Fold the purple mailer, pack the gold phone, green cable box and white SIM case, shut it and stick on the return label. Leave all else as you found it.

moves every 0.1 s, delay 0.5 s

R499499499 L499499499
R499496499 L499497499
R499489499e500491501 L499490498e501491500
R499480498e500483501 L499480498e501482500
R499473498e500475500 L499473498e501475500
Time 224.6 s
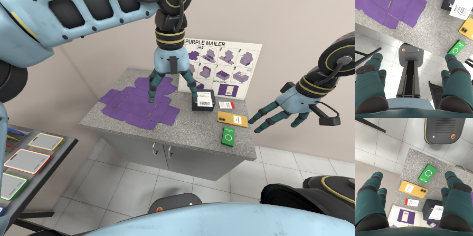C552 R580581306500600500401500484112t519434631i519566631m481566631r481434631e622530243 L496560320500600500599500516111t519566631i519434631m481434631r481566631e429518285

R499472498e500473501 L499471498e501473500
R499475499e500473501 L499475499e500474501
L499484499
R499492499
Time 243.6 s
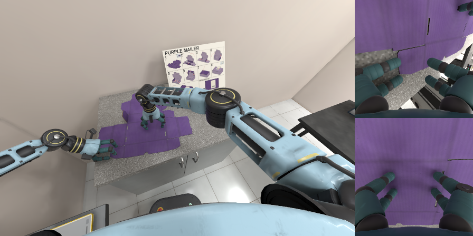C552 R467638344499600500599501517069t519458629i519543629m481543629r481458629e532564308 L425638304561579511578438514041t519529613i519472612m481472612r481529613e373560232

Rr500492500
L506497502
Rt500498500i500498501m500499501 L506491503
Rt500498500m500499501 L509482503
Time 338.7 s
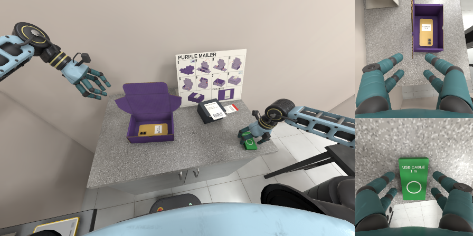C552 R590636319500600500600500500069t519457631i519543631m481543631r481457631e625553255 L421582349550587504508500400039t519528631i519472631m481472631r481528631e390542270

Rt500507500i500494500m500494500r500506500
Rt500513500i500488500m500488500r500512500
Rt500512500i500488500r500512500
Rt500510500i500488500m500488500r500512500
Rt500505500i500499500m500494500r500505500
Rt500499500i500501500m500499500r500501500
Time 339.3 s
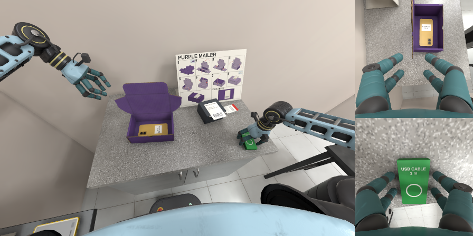C552 R591637319500600500600500500069t519457631i519543631m481543631r481457631e625553256 L421582349550587504508500400039t519528631i519472631m481472631r481528631e390542271

Rt500503499i500493499m500494499r500505499
Rt500507499i500486498m500488498r500511498
R500498499t500511498i500482497m500483497r500516497
R499482499
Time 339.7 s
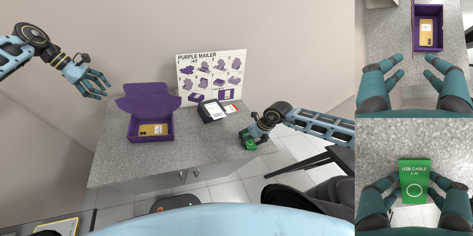C552 R591637319500600500600500500049t519469631i519534631m481534631r481467631e625553256 L421582349550587504508500400039t519528631i519472631m481472631r481528631e390542271

R499464499m500485497
R499446499
R499436499
R492433501499505500500
R483437503499512500500
R466453508499523500500
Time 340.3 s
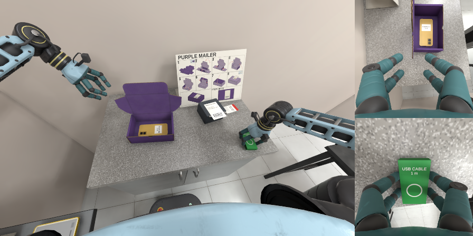C552 R590636319500600500600500500046t519470631i519532631m481532631r481469631e625553256 L421582349550587504508500400039t519528631i519472631m481472631r481528631e390542270

R451472513499534500500
R440488516499542500500e487499554
R434497517500546500500e482496559 Le501497501
R432500517500547500500e476495560
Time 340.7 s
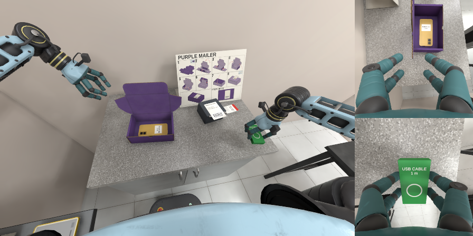C552 R590618319500600501600500499046t519470631i519532631m481532631r481469631e625551251 L421582349550587504508500400039t519528631i519472631m481472631r481528631e390542271

R433501517500548500500e471496560
R433501517500548500500e465495559
R432502517501548500500
R429502516501546500500
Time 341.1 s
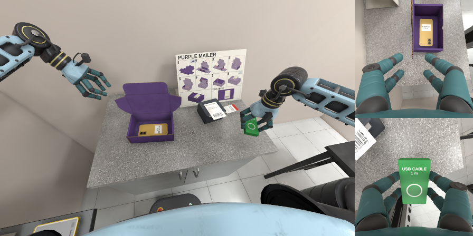C552 R580607322500600500597500474046t519470631i519532631m481532631r481469631e623551262 L421582349550587504508500400039t519528631i519472631m481472631r481528631e390542271

R426503515501543501500
R421503512501537501500
R417504509501529501500
R414505505501519501500e430499540
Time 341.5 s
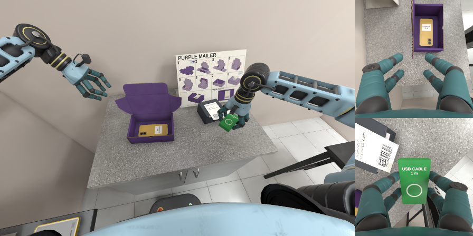C552 R558608328500600500571499430046t519470631i519532631m481532631r481469631e615550281 L421583349550587504508500400039t519528631i519472631m481472631r481528631e390542270

R413506501
R413506498
R413505497
R413505497
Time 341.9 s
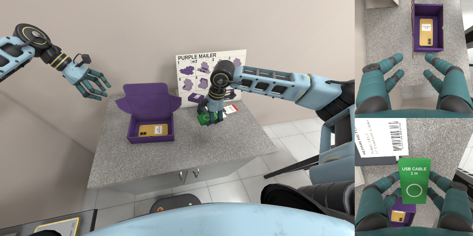C552 R533609334501600499524499403046t519470631i519532631m481532631r481469631e600550298 L421583349550587504508500400039t519528631i519472631m481472631r481528631e390542270

R414505497
R421505497
R432504497
R455503497
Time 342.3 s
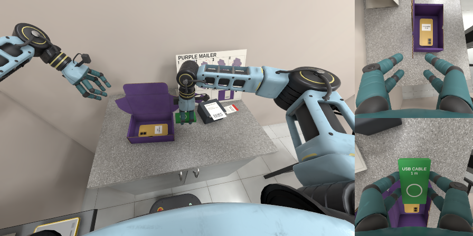C552 R506610336501600499508499400046t519470631i519532631m481532631r481469631e577550310 L421582349550587504508500400039t519528631i519472631m481472631r481528631e390542270

R476501498
hold
R499500500501500501500
hold
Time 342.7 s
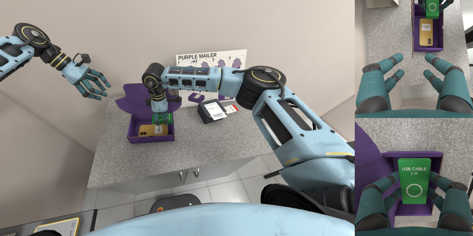C552 R479612335501600499507499400046t519470631i519532631m481532631r481469631e551551312 L421582349550587504508500400039t519528631i519472631m481472631r481528631e390542270

hold
R501518499
R501536499
R502549499
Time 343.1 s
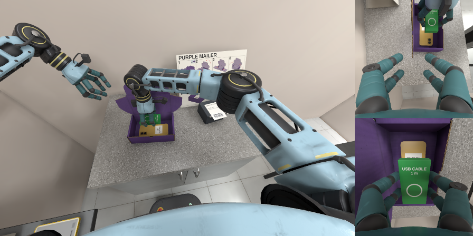C552 R467613335501600500507499400046t519470631i519532631m481532631r481469631e540552310 L421582349550587504508500400039t519528631i519472631m481472631r481528631e390542270

R502551499
R502543499
R502532498
R501519498
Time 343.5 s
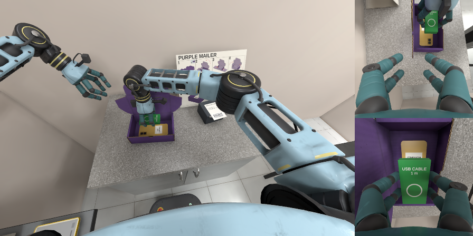C552 R467614335500600500507500400046t519470631i519532631m481532631r481469631e539553310 L421582349550587504508500400039t519528631i519472631m481472631r481528631e390542270

hold
hold
hold
hold
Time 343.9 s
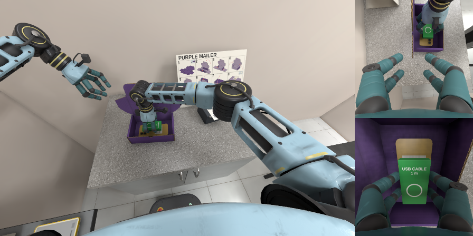C552 R467628335500600500507500400046t519470631i519532631m481532631r481469631e538560309 L421582349550587504508500400039t519528631i519472631m481472631r481528631e390542270

hold
hold
R502499499
R503499499
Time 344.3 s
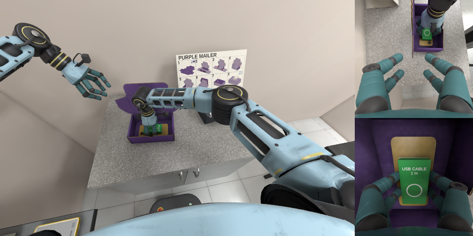C552 R467635335500600500507500400046t519470631i519532631m481532631r481469631e537563309 L421582349550587504508500400039t519528631i519472631m481472631r481528631e390542270

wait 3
Rt500507499i500488498m500489498r500511498
Rt500503500i500496500m500496500r500504500
Rt500499500i500501500m500501500r500499500
Rt500497500i500503500m500503500r500497500
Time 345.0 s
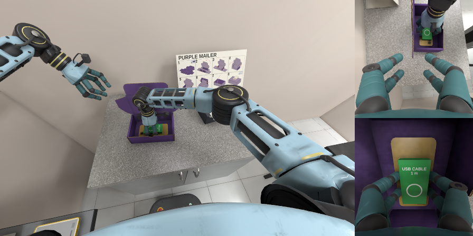C552 R467635335500600500507500400046t519470631i519532631m481532631r481469631e538563309 L421582349550587504508500400039t519528631i519472631m481472631r481528631e390542270

Rt500495500i500504500m500504500r500495500
hold
Ri500502500m500502500
hold
R501496499t500499500
R501480498
R502461497
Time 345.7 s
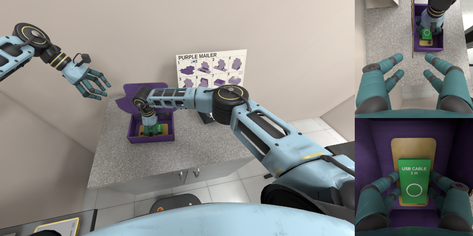C552 R467635335500600500507500400054t519466631i519536632m481535631r481466631e538563309 L421582349550587504508500400039t519528631i519472631m481472631r481528631e390542270

R506443496
R515436496
R538447496i500499500
R562464496
R581481496
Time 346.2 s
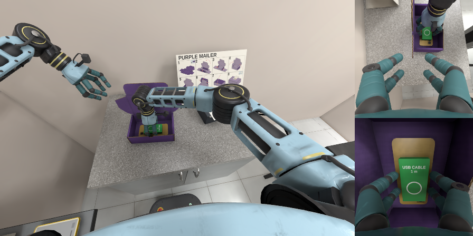C552 R467632335500600500507500400057t519464631i519537632m481537631r481464631e538562309 L421582349550587504508500400039t519528631i519472631m481472631r481528631e390542270

R590490496
R594495495
R594496495
R593498500
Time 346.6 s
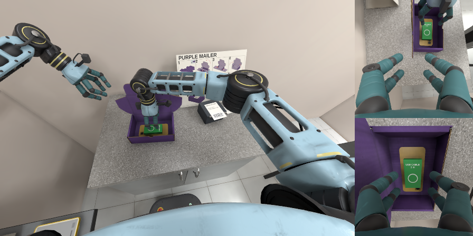C552 R471615334500600501507501400057t519464631i519537632m481537631r481464631e545553311 L421582349550587504507500400039t519528631i519472631m481472631r481528631e390542270

R592499507499498499500
R590502519499496499500e558499466
R586503531499494499500
R582505542499493499500
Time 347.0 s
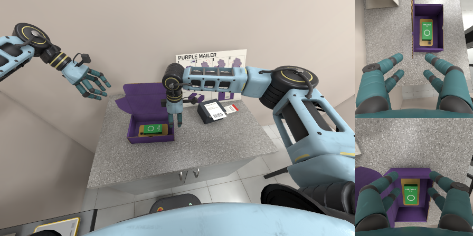C552 R500610333499600501507501400057t519464631i519536632m481537631r481464631e571550311 L421582349550587504508500400039t519528631i519472631m481472631r481528631e390542270

R578506549499491499500
R577507553500491499500
R576507555500490499500
R576506555501490499500
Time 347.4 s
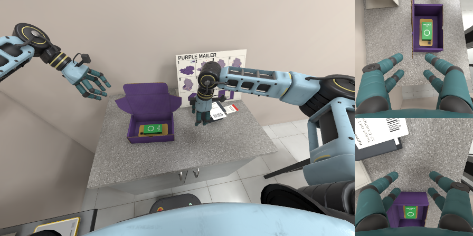C552 R529610337499600501510501401057t519464631i519536632m481537631r481464631e595550302 L421582349550587504508500400039t519528631i519472631m481472631r481528631e390542270

R575506554501490499500
R569506549502491499500
R560505542502492498500
R541503528
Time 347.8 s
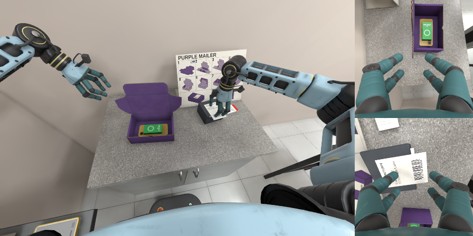C552 R553612352499600499519499402057t519464631i519536632m481537631r481464631e604551295 L421582349550587504508500400039t519528631i519472631m481472631r481528631e390542270

hold
hold
hold
hold
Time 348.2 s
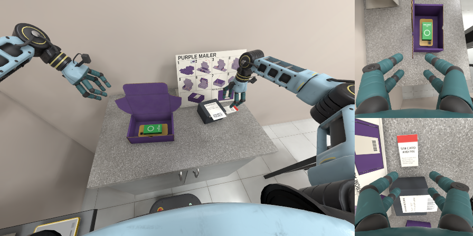C552 R575614369499600499529499404057t519464631i519536632m481537631r481464631e601553296 L421582349550587504508500400039t519528631i519472631m481472631r481528631e389542270

R501500499500500500500
hold
hold
R500499499
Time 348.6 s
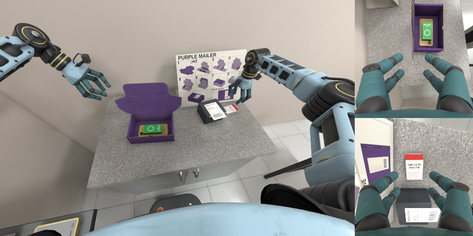C552 R583615375500600500533500406057t519464631i519536632m481537631r481464631e598553299 L421582349550587504508500400039t519528631i519472631m481472631r481528631e389542270

hold
hold
R500517498t500494500i500506500m500506500r500494500
R500535497t500491500i500509500m500508500r500491500
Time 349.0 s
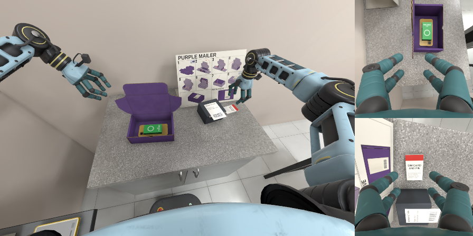C552 R583615375500600500533500406057t519464631i519536632m481537631r481464631e598553299 L421582349550587504508500400039t519528631i519472631m481472631r481528631e389542270

R501550496
R501554497e490518505
R501547497
R500537497
R500522498
hold
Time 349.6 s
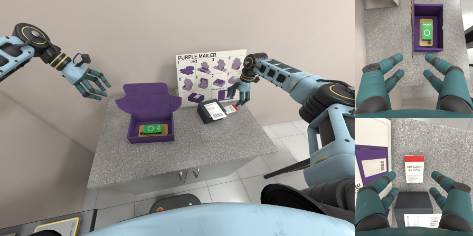C552 R584621375500600500533500406068t519457631i519542632m481542631r481458632e597555300 L421582349550587504508500400039t519528631i519472631m481472631r481528631e390542270

hold
R500501498
hold
hold
